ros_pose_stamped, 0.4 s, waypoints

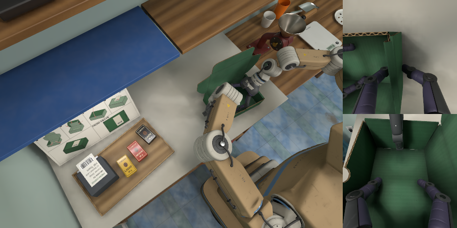R 472 -34 868, 8 62 -78, 99 -13 0, 80, tips 0 -49 146, 0 48 146. L 484 79 872, 12 -15 -98, 12 98 -14, 8, tips 0 10 143, 0 -15 146. Base. Camera 249 485 1874, 31 -22 -93, -57 -82 0
right_pose: {position: {x: 0.4717, y: -0.0344, z: 0.8676}, orientation: {x: -0.707, y: -0.624, z: -0.250, w: 0.218}}
right_gripper: {position: 0.0802}
right_thumb: {thumb_x: 0.0000, thumb_y: -0.0488, thumb_z: 0.1462}
right_index: {index_x: 0.0000, index_y: 0.0480, index_z: 0.1464}
left_pose: {position: {x: 0.4840, y: 0.0789, z: 0.8717}, orientation: {x: 0.058, y: 0.994, z: -0.074, w: 0.064}}
left_gripper: {position: 0.0083}
left_thumb: {thumb_x: 0.0000, thumb_y: 0.0103, thumb_z: 0.1435}
left_index: {index_x: 0.0000, index_y: -0.0147, index_z: 0.1459}
base: {forward: 0.0000, left: 0.0000, turn_left: 0.000}

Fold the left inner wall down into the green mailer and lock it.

right_pose: {position: {x: 0.4714, y: -0.0349, z: 0.9255}, orientation: {x: -0.708, y: -0.627, z: -0.242, w: 0.217}}
right_gripper: {position: 0.0648}
right_thumb: {thumb_x: 0.0000, thumb_y: -0.0385, thumb_z: 0.1458}
right_index: {index_x: 0.0000, index_y: 0.0359, index_z: 0.1457}
left_pose: {position: {x: 0.4852, y: 0.0796, z: 0.8739}, orientation: {x: 0.057, y: 0.993, z: -0.076, w: 0.064}}
left_gripper: {position: 0.0005}
left_thumb: {thumb_x: 0.0000, thumb_y: -0.0054, thumb_z: 0.1356}
left_index: {index_x: 0.0000, index_y: 0.0200, index_z: 0.1245}
base: {forward: 0.0000, left: -0.0001, turn_left: 0.000}
